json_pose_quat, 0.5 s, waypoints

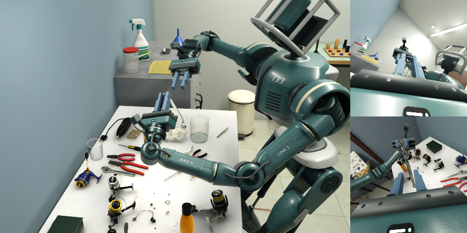R 433 -95 1125, 45 78 -43, 78 -58 -23, 27. L 508 12 1142, -39 -77 51, -71 60 36, 17. Base. Camera 691 967 1609, -19 -85 -49, -97 23 -2
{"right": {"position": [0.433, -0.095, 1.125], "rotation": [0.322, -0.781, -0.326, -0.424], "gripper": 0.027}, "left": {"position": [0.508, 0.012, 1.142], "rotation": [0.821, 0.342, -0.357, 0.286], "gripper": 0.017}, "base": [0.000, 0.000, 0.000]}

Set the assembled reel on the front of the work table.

{"right": {"position": [0.449, -0.066, 1.110], "rotation": [0.323, -0.781, -0.326, -0.423], "gripper": 0.025}, "left": {"position": [0.528, 0.026, 1.154], "rotation": [0.850, 0.325, -0.311, 0.273], "gripper": 0.000}}
